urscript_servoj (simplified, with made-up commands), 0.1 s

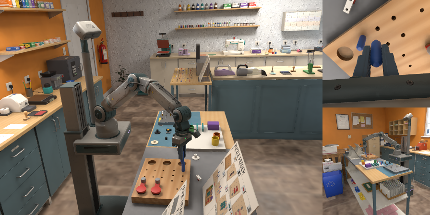R joints 29 47 -16 67 12 68 -14, 564 -390 149, -1 0 -100, -51 -86 0, 16. Torso joints 531. Base. Camera 593 -1513 814, -10 94 -34, 99 9 -4
servoj([0.5084, 0.8285, -0.2787, 1.1613, 0.2141, 1.1873, -0.2412])
rq_move(218)
set_torso([0.531])
set_base([0.000, 0.000, 0.0000])

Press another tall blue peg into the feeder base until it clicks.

servoj([0.5739, 0.9296, -0.2693, 1.0399, 0.2234, 1.2012, -0.2787])
rq_move(232)
set_base([0.000, 0.000, 0.0001])
